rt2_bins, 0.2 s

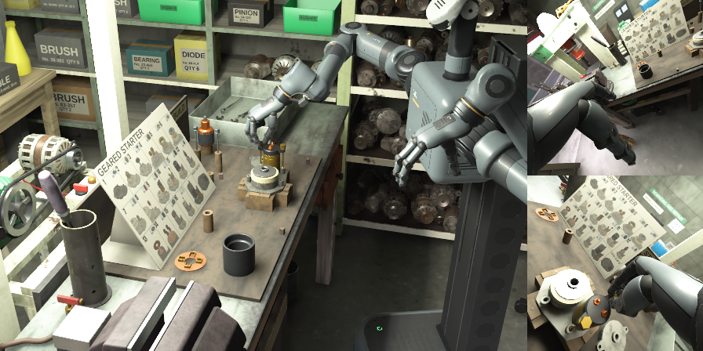R 542 -171 962, 5 0 -100, 100 8 5, 4, tips 13 36 123, 24 54 124, 6 58 125, -14 43 57. L 248 423 1176, 0 1 -100, -100 0 0, 96, tips 17 13 122, 29 -106 123, 6 -107 125, -18 -107 121. Base. Camera 676 1584 1848, -7 -87 -49, -100 8 -1

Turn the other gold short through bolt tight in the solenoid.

0 128 128 128 128 128 128 242 126 121 130 128 130 129 128 132 130 128 128 128 128 128 128 128 128 128 0 128 128 128 128 128 128 128 128 128 128 128 128 128 128 128
